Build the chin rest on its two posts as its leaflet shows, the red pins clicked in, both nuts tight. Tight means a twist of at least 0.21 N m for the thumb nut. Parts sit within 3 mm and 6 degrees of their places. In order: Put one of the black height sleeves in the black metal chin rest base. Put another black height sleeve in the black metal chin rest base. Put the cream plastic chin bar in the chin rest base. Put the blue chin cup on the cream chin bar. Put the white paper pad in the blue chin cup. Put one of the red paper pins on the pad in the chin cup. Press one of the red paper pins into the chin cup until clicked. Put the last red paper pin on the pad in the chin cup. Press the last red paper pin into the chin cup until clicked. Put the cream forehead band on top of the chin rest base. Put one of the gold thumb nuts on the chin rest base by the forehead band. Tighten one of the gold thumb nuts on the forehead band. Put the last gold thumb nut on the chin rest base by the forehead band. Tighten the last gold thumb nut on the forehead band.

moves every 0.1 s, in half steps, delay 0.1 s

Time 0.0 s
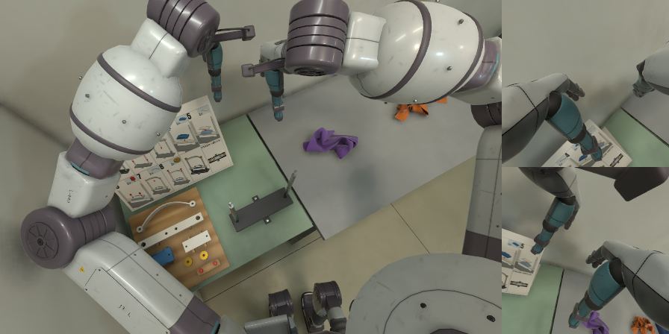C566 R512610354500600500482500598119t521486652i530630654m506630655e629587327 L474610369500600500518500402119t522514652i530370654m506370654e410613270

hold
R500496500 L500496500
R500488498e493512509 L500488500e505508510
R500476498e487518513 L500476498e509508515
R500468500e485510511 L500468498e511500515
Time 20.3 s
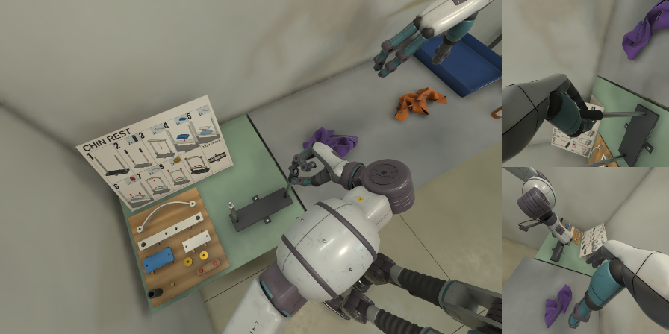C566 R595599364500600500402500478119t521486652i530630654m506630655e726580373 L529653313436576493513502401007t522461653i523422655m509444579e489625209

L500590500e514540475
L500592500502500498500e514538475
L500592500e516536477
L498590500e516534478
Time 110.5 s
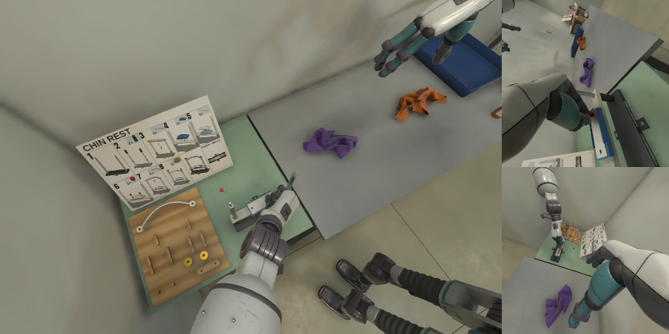C566 R595599364500600500402500478119t521486652i530630654m506630655e726580373 L513677304469580552421509440000t521450653i525433656m508446586e479582167

hold
L500508498
L500504500
L500500500
L502496502
L502490502
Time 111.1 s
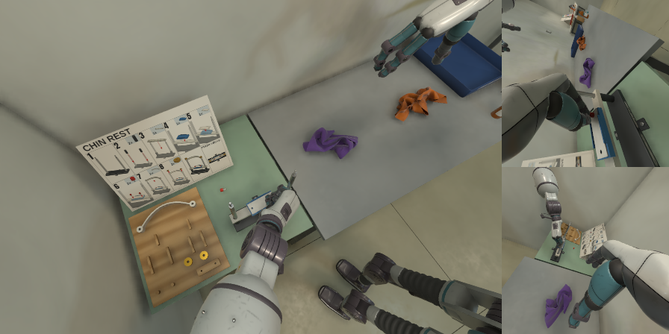C566 R595599364500600500402500478119t521486652i530630654m506630655e726580373 L514676304469580551421508440000t521450653i525433655m508446586e479582166

L500482498t500498499i501505499
L499468490498496500500
L504460478496490500500
L515476461492482499500
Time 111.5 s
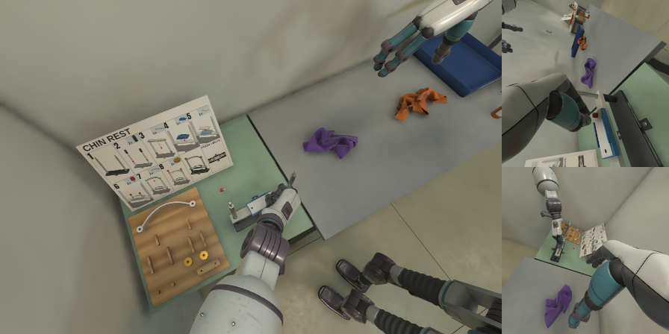C566 R595599364500600500402500478119t521486652i530630654m506630655e726580373 L514671303468580550422507438000t521451653i525435655m508446586e480581162

L519498446490474497500t500497499i500503499
L519508438490468497500
L514510436490464495500t500498499
L501508440489464491500t500501499i500497500m500500502
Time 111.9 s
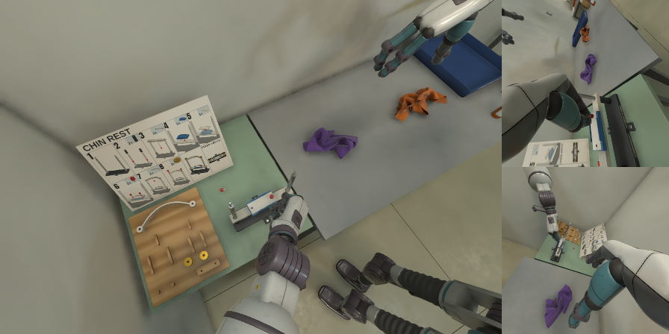C566 R595599364500600500402500478119t521486652i530630654m506630655e726580373 L517670291461585536437504423000t521452653i525436655m508446586e484591149

L483506447489466489500t500509500i498484503m500500505
L466504457491468485500t500514500i498480501m500500507e515488463
L453504464492470479500t501513500i498481500
L441500467494470476500t500508500i499489498
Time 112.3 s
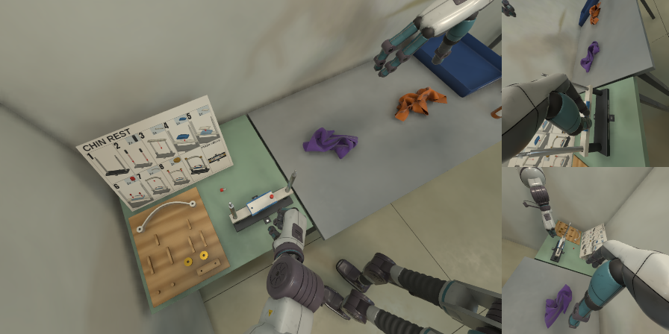C566 R595598364500600500402500478119t521486652i530630654m506630655e726580373 L513671279463591520458503409007t521462653i524423657m508446591e488590140

L439500469494470476500i499495499
L437498469494470478500t500501500
L437498469494470478500
L437498469496470478500
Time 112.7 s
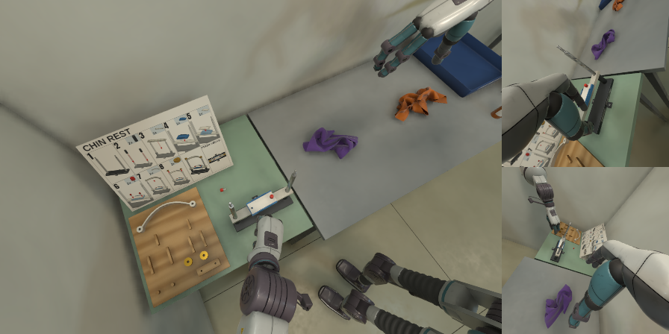C566 R595599364500600500402500478119t521486652i530630654m506630655e726580373 L500672271476597509481505402016t521467653i523416655m508446593e491587133

L437500469496470476500
L437502473496472476500
L438502481496472474500
L439504495497476470500e495490507
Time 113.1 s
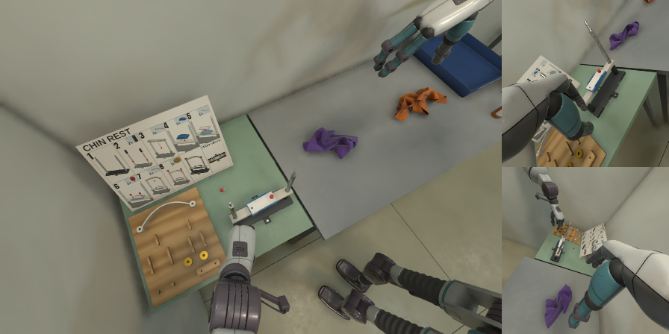C566 R595599364500600500402500478119t521486652i530630654m506630655e726580373 L487672265493600503503504400016t521467653i523416655m508446593e494585129

L441506511499482468500
L444510527503486468500
L449514537505490465500
L452514542507492463500
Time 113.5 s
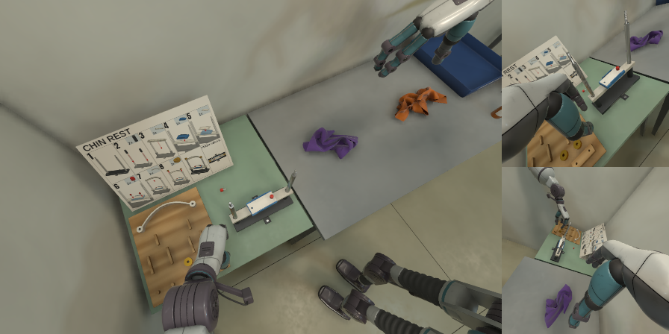C566 R595599364500600500402500478119t521486652i530630654m506630655e726580373 L476673268517598505517502401016t521467653i523416655m508446593e490586136

L454514546507492463500
L454514548509492463500t500499500
L456516548509492463500e481540562
L461522556509492465500e482544570
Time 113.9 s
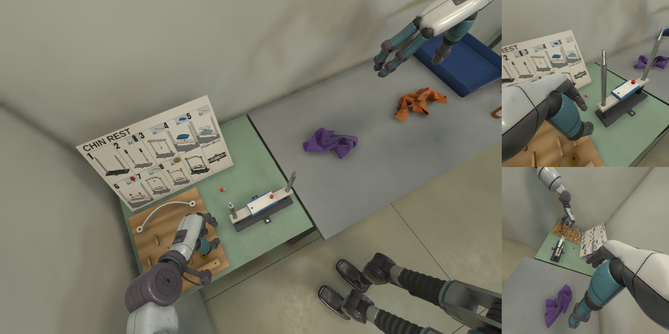C566 R595599364500600500402500478119t521486652i530630654m506630655e726580373 L467675279543589511522502403016t521467653i523416655m508446593e485594149

L468528569507492465500e483552582
L487542581503492470500e486558592
L502548592502492476500e492556593
L514548595502492480500e498550591
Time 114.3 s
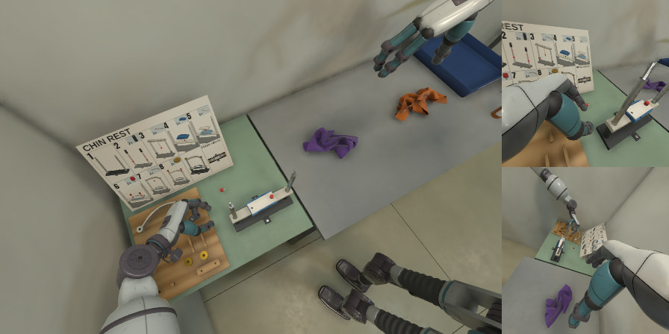C566 R594599364500600500402500478119t521486652i530630654m506630655e726580373 L462682295563575518528499404015t521467653i523416655m508446593e482606169

L524550590501494484500
L525544580501494490500e510554571
L520538568499494492500e513552557
L514528549499496494500e510536545
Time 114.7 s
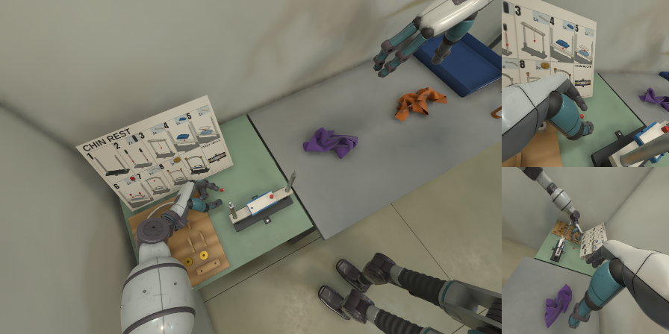C566 R595599364500600500402500478119t521486652i530630654m506630655e726580373 L467691313571567521531497405015t521466653i523416655m508446593e484617185

L511520533500498496500e507520532
L504506520e503506516
L503506506500498500500
hold
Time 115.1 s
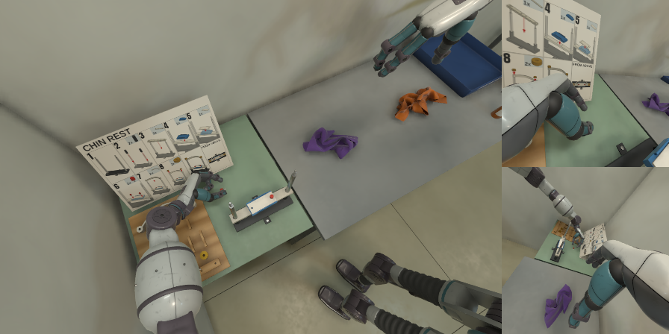C566 R595599364500600500402500478119t521486652i530630654m506630655e726580373 L469695320573565521532495405015t521466653i523416655m508446593e485620190

hold
hold
hold
L492518497
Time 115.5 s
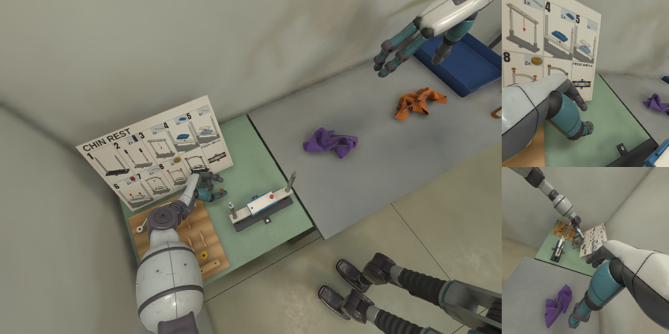C566 R595599364500600500402500478119t521486652i530630654m506630655e726580373 L468695320573565522533495406015t521466653i523416655m508446593e485620190

L484534495498502500500
L484540495
L486530497
L492518497
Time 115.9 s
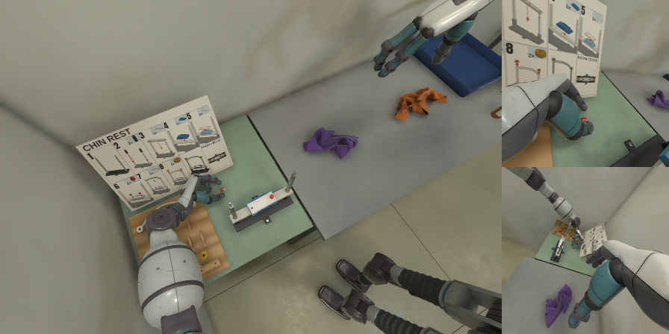C566 R594599364500600500402500478119t521486652i530630654m506630655e726580373 L465702319573565521532495405015t521466653i523416655m508446593e487624194

hold
L500498500500500500500
L500500500
hold
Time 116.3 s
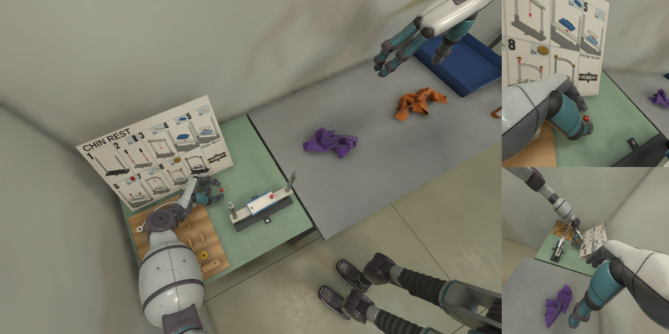C566 R595599364500600500402500478119t521486652i530630654m506630655e726580373 L465702319573565521532494405015t521466653i523416655m508446593e487625194

hold
hold
hold
L503508508498502500500t500498500i500503500
L505514514i501505499m500500499
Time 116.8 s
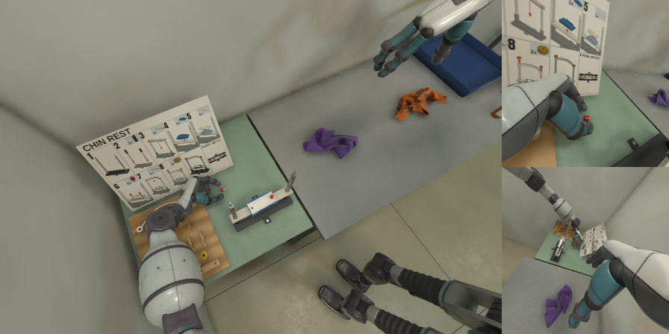C566 R595599364500600500402500478119t521486652i530630654m506630655e726580373 L465702319573565520532494405015t521466653i523416655m508446593e487625195

L507518511t500500501i500502500m500500501
L502516504t500501500i500502500m500500501
L500510500t500496499i500504499m500500499
Lt500499500i499497501m500500499
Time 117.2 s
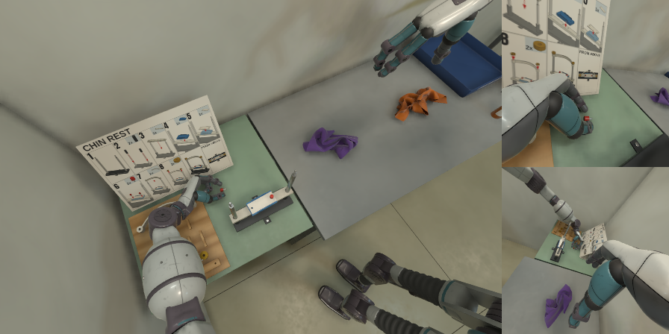C566 R595599364500600500402500478119t521486652i530630654m506630655e726580373 L465705321573565520531494405012t521466653i524421655m508446593e488627198

hold
L502508498t500499501i500501501m500500501
Lt500495500i500504500
Lt500494500i500505500
Lt500494500i500506500
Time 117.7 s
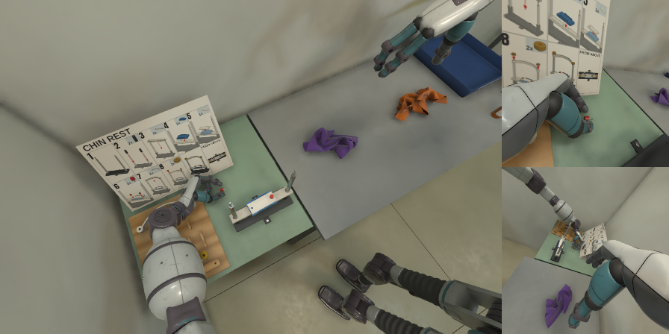C566 R595599364500600500402500478119t521486652i530630654m506630655e726580373 L465705321573565520531494405007t522462654i524423655m509446593e488627198

Lt499495500i500506500
Lt499495500i500507500
Lt499494499i500508499
Lt499494499i501507499
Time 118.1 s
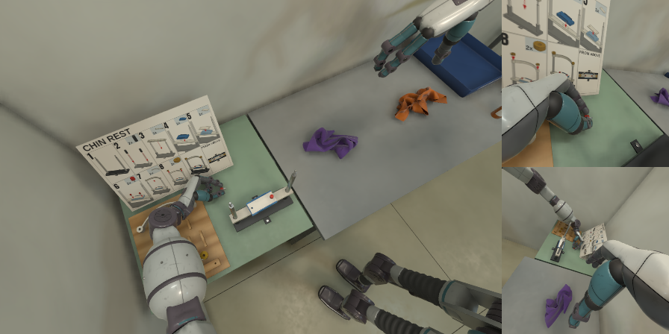C566 R595599364500600500402500478119t521486652i530630654m506630655e726580373 L466705321573565520531494405000t522457654i524428656m509446593e488627198

Lt500496498i501506498m500500499
Lt500493497i502508497m500500496
Lt499492498i501509497
Lt499492498m500500496
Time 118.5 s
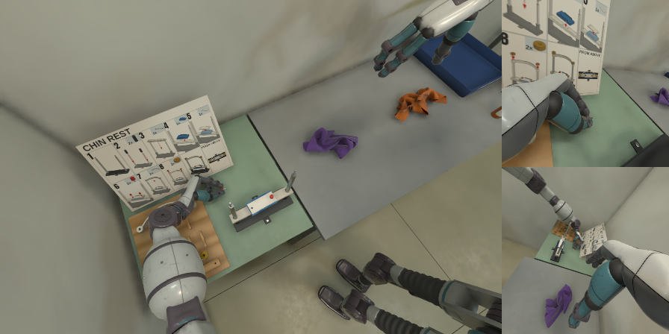C566 R595599364500600500402500478119t521486652i530630654m506630655e726580373 L466705321573565520531494405000t523456653i525431655m509446591e488627198

Lm500500496
Lm500500496
hold
Lm500500496
